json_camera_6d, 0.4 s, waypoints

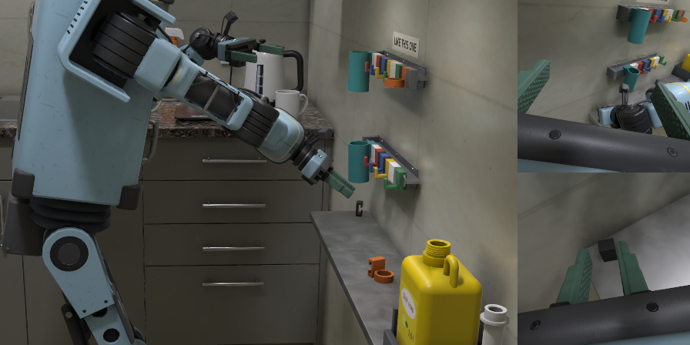R 222 45 1856, 78 62 -5, -25 24 -94, 28. L 19 -310 1975, 81 23 -55, -59 28 -76, 110. Base. Camera 572, 2 -97 -25
{"right": {"position": [0.222, 0.045, 1.856], "rotation": [0.571, -0.747, -0.339, -0.248, 0.237, -0.939], "gripper": 0.028}, "left": {"position": [0.019, -0.310, 1.975], "rotation": [0.022, -0.933, -0.360, -0.591, 0.278, -0.757], "gripper": 0.110}, "base": [0.000, 0.000, 0.000]}

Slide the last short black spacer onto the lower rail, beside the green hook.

{"right": {"position": [0.238, 0.069, 1.856], "rotation": [0.570, -0.746, -0.344, -0.255, 0.237, -0.937], "gripper": 0.028}, "left": {"position": [0.019, -0.310, 1.975], "rotation": [0.022, -0.933, -0.360, -0.591, 0.278, -0.757], "gripper": 0.110}, "base": [0.000, 0.000, 0.000]}
